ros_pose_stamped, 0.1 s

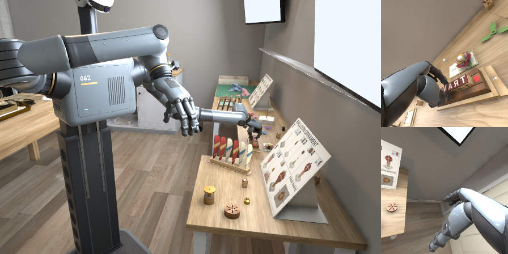R 504 38 383, 0 0 -100, 100 0 0, 96, tips 17 -13 122, 29 106 123, 6 107 125, -18 107 121. L 256 860 50, -18 25 -95, -55 -83 -11, 5, tips 17 -32 123, 25 -62 124, 6 -45 63, -14 -43 56. Base. Camera 1040 -440 632, -67 66 -34, 69 72 2
right_pose: {position: {x: 0.5037, y: 0.0380, z: 0.3830}, orientation: {x: -0.707, y: -0.707, z: 0.000, w: 0.000}}
right_gripper: {position: 0.0960}
right_thumb: {thumb_x: 0.0168, thumb_y: -0.0127, thumb_z: 0.1219}
right_index: {index_x: 0.0291, index_y: 0.1060, index_z: 0.1235}
right_middle: {middle_x: 0.0056, middle_y: 0.1070, middle_z: 0.1246}
right_ring: {ring_x: -0.0180, ring_y: 0.1068, ring_z: 0.1211}
left_pose: {position: {x: 0.2563, y: 0.8604, z: 0.0505}, orientation: {x: -0.949, y: 0.275, z: 0.124, w: 0.096}}
left_gripper: {position: 0.0048}
left_thumb: {thumb_x: 0.0168, thumb_y: -0.0323, thumb_z: 0.1232}
left_index: {index_x: 0.0249, index_y: -0.0622, index_z: 0.1242}
left_middle: {middle_x: 0.0056, middle_y: -0.0452, middle_z: 0.0634}
left_ring: {ring_x: -0.0135, ring_y: -0.0426, ring_z: 0.0564}
base: {forward: 0.0000, left: 0.0000, turn_left: 0.000}

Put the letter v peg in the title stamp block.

right_pose: {position: {x: 0.5039, y: 0.0382, z: 0.3828}, orientation: {x: -0.707, y: -0.707, z: 0.000, w: 0.000}}
left_pose: {position: {x: 0.2565, y: 0.8603, z: 0.0492}, orientation: {x: -0.949, y: 0.275, z: 0.124, w: 0.095}}
left_gripper: {position: 0.0000}
left_thumb: {thumb_x: 0.0189, thumb_y: -0.0413, thumb_z: 0.1206}
left_index: {index_x: 0.0239, index_y: -0.0529, index_z: 0.1213}
left_ring: {ring_x: -0.0134, ring_y: -0.0427, ring_z: 0.0563}
base: {forward: -0.0003, left: 0.0000, turn_left: 0.000}
